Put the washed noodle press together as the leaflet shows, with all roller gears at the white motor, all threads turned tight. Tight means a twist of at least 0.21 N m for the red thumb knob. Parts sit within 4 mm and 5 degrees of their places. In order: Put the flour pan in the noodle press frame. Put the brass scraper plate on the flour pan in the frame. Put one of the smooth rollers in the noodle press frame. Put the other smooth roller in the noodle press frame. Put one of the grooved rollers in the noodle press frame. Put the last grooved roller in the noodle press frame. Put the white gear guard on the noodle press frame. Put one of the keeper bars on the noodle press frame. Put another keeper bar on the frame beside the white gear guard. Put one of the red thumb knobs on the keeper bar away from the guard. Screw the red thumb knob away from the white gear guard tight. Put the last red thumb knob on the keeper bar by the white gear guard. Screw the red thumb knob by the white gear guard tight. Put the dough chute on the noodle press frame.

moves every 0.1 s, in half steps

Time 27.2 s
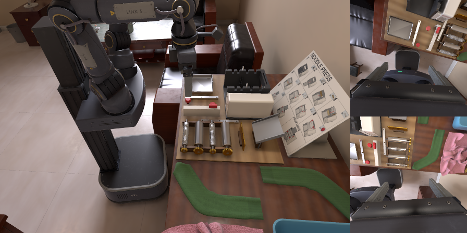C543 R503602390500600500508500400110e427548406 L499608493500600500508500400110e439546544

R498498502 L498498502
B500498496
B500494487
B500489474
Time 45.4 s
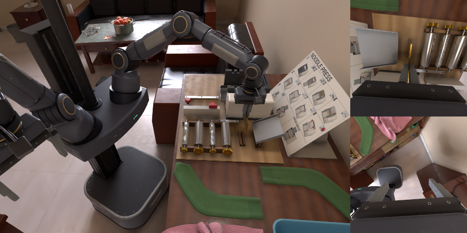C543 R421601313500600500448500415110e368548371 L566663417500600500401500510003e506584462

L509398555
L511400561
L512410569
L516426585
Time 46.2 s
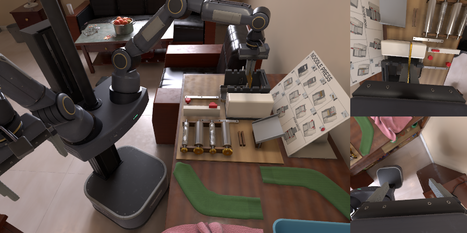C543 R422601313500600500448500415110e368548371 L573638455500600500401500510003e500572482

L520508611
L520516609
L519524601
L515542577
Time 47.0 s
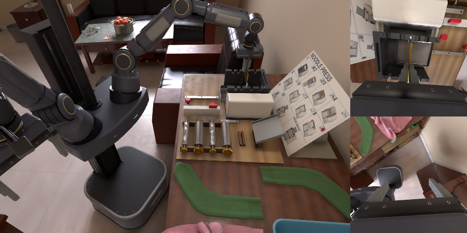C543 R422601313500600500448500415110e369548371 L579655482500600500401500510003e504578495

L498510500
L498500500
hold
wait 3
L498496498
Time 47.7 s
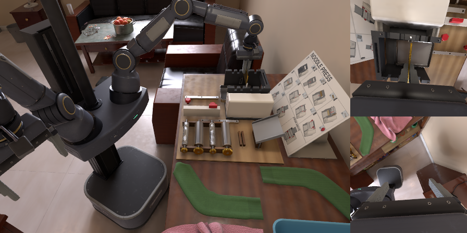C543 R422601313500600500448500415110e369548371 L579655482500600500401500510003e504578495

hold
hold
L498496500
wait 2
L498498500500502500500
L496500500
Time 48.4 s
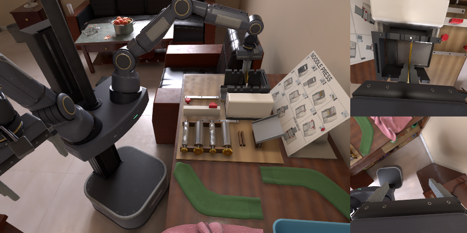C543 R422601313500600500448500415110e369548371 L579655482500600500401500511003e504578494

L496504500
L498506500
L498508500
L498508500
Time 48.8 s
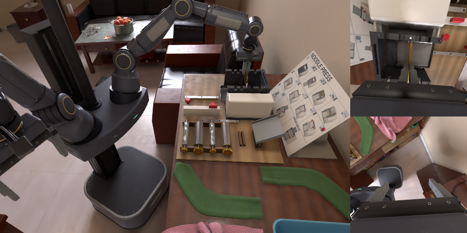C543 R422601313500600500448500415110e369548371 L579657482500600500401500511003e504579495

L498508500
L498508500
L498508500
L498506500
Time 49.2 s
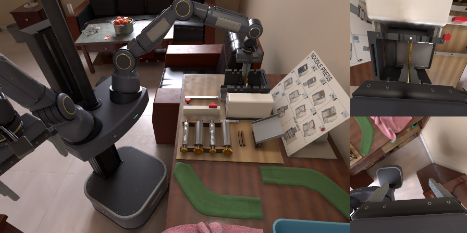C543 R422601313500600500448500415110e369548371 L579660482500600500401500511003e505580495

L496508500
L496508502
L498508502
L498508500
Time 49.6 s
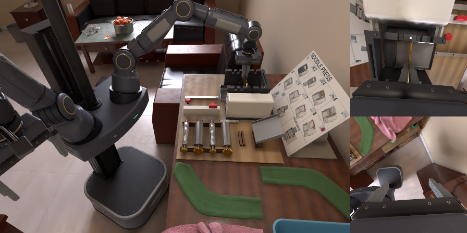C543 R422601313500600500448500415110e369548371 L579662482500600500401500511003e505580495

L498508500
L498506500
L498508500
L498508500
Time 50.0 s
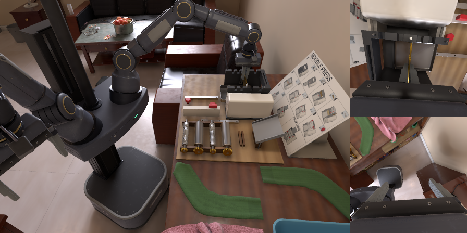C543 R422601313500600500448500415110e369548371 L579664482500600500401500511003e506581495

L498508502
L498506500
L498508500
L498508500
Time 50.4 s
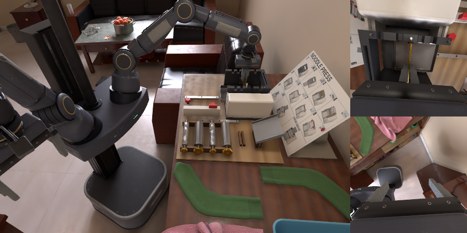C543 R422601313500600500448500415110e369548371 L579667482500600500401500511003e506582495

L498508500
L498506500
L498508500
L498508502
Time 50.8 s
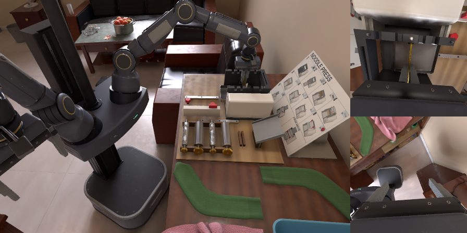C543 R422601313500600500448500415110e369548371 L579669482500600500401500511003e507583495

L498508500
L498506500
L498506500
L498508500
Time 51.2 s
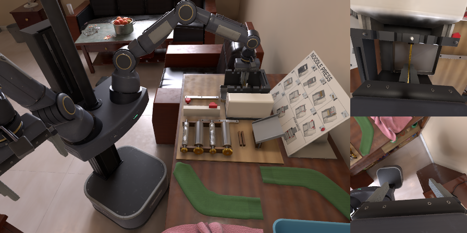C543 R422601313500600500448500415110e369548371 L579671482500600500401500511003e507584495

L498508500
L496508500
L496508500
L498508500
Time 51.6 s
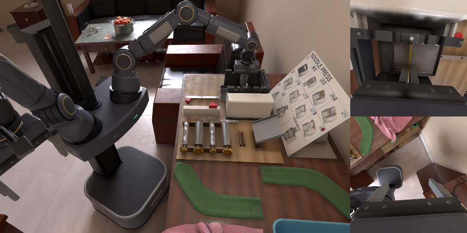C543 R422601313500600500448500415110e369548371 L579674482500600500401500511003e508584495

L498508500
L498506500
L498502500
hold
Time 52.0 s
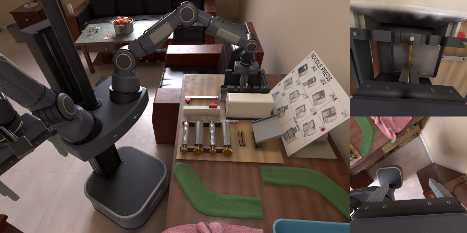C543 R422601313500600500448500415110e369548371 L579676482500600500401500511003e508585495

hold
L498498500
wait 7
L498498500500500500512
hold
hold
hold
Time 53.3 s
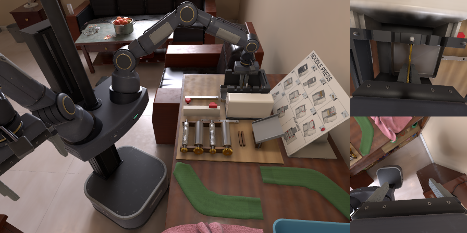C543 R422601313500600500448500415110e369548371 L579676482500600500401500511009e508585495

hold
hold
L498492500
L498470500
L497444494
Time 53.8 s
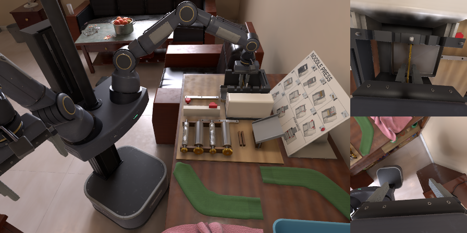C543 R422601313500600500448500415110e369548371 L579673482500600500401500511015e508584495

L490420479
L481410462500500500540
L470422438
L461446421
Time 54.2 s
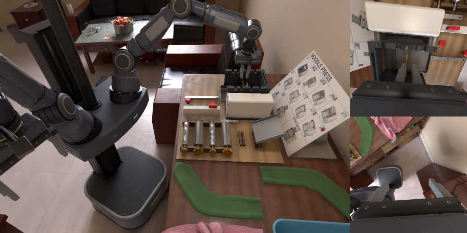C543 R422601313500600500448500415110e369548371 L575656474500600500401500511015e502575492

L456474410
L453492400
L453508400
L453518398
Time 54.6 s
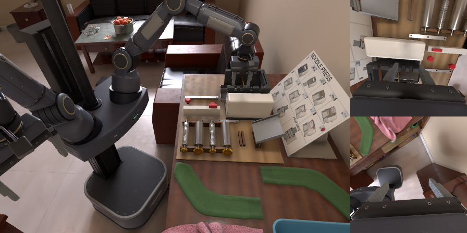C543 R422601313500600500448500415110e369548371 L566653453500600500401500511055e499570484

L453528402498498500500
L455536404
L455544406
L456550408
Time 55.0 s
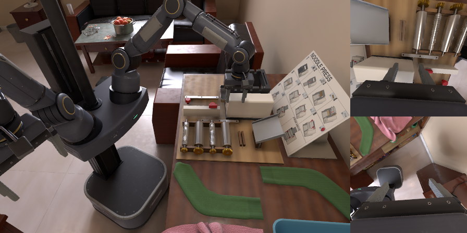C543 R422601313500600500448500415110e369548371 L556661431500600500400500510055e499571475

L458554409
L460552415
L466548429
L473544446
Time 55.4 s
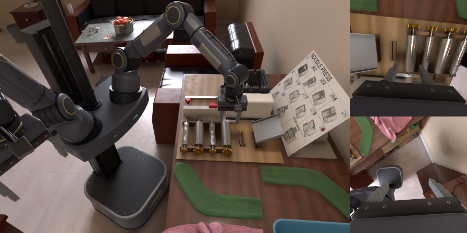C543 R422602313500600500448500415110e369548371 L548673413500600500400500510055e501576463

L485540471
L495534490
L498518500
L498504502
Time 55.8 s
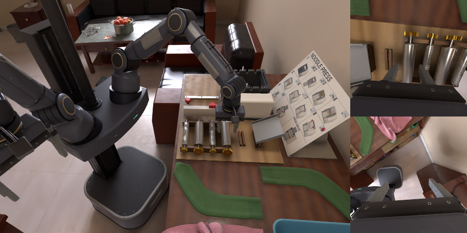C543 R422602313500600500448500415110e368548371 L546680408500600500400500510055e502580459

hold
L500498502
L500502502
L500512502
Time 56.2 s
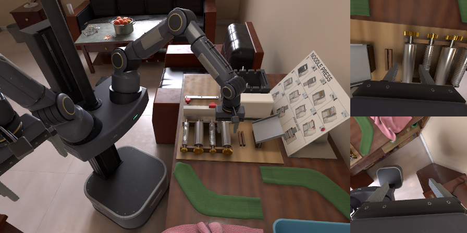C543 R422602313500600500448500415110e368548371 L546681408500600500400500510055e502580459

L500522504
L500528504
L498528502
L498526500
